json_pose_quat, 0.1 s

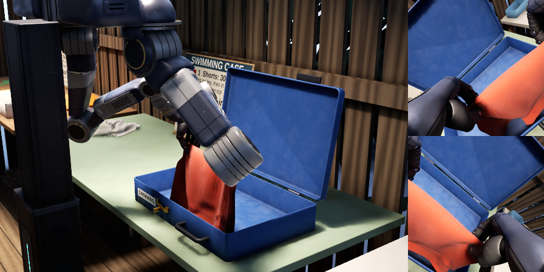R 336 -147 230, -6 0 -100, 100 6 -6, 3, tips 18 42 123, 22 60 127, 4 58 125, -13 54 123, -28 53 110. L 339 56 230, -6 0 -100, -99 14 6, 3, tips 18 -43 121, 21 -62 126, 4 -60 125, -13 -55 122, -27 -57 109. Base. Camera -476 -1215 716, 54 79 -28, 82 -57 -1
{"right": {"position": [0.336, -0.147, 0.230], "rotation": [0.019, -0.686, -0.727, 0.020], "gripper": 0.003, "thumb": [0.018, 0.042, 0.123], "index": [0.022, 0.060, 0.127], "middle": [0.004, 0.058, 0.125], "ring": [-0.013, 0.054, 0.123], "little": [-0.028, 0.053, 0.110]}, "left": {"position": [0.339, 0.056, 0.230], "rotation": [0.020, 0.657, -0.753, -0.020], "gripper": 0.003, "thumb": [0.018, -0.043, 0.121], "index": [0.021, -0.062, 0.126], "middle": [0.004, -0.060, 0.125], "ring": [-0.013, -0.055, 0.122], "little": [-0.027, -0.057, 0.109]}, "base": [0.000, 0.000, 0.000]}

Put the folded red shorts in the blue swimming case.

{"right": {"position": [0.349, -0.148, 0.218], "rotation": [0.026, -0.686, -0.727, 0.025], "gripper": 0.000, "thumb": [0.019, 0.064, 0.112], "index": [0.020, 0.042, 0.119], "middle": [0.004, 0.050, 0.122], "ring": [-0.013, 0.051, 0.122]}, "left": {"position": [0.353, 0.056, 0.218], "rotation": [0.025, 0.657, -0.753, -0.027], "gripper": 0.000, "thumb": [0.018, -0.061, 0.112], "index": [0.020, -0.045, 0.119], "middle": [0.004, -0.053, 0.122], "little": [-0.028, -0.057, 0.109]}}
